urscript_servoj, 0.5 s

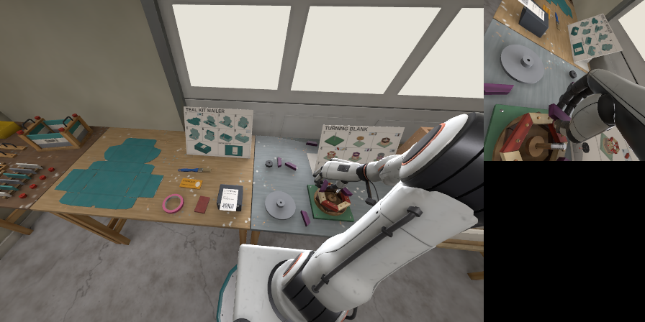R joints 43 16 121 34 64 -160, 480 -198 122, 19 -9 -98, 49 87 1, 18, tips 21 48 176, 34 87 178, 9 86 178, -14 61 80, -31 59 72. Torso joints 576. Base. Camera 18 162 799, 65 6 -76, 9 -100 0
servoj([0.7474, 0.2779, 2.1170, 0.5896, 1.1125, -2.7963])
rq_move(222)
set_thumb([0.021, 0.048, 0.176])
set_index([0.034, 0.087, 0.178])
set_middle([0.009, 0.086, 0.178])
set_ring([-0.014, 0.061, 0.080])
set_little([-0.031, 0.059, 0.072])
set_torso([0.576])
set_base([0.000, 0.000, 0.0000])

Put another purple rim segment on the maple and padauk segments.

servoj([0.7450, 0.3111, 2.1061, 0.5835, 1.0873, -2.8065])
rq_move(250)
set_thumb([0.021, 0.056, 0.174])
set_index([0.033, 0.084, 0.177])
set_middle([0.009, 0.081, 0.175])
set_ring([-0.015, 0.061, 0.080])
set_little([-0.030, 0.059, 0.073])
set_base([0.000, 0.000, 0.0002])
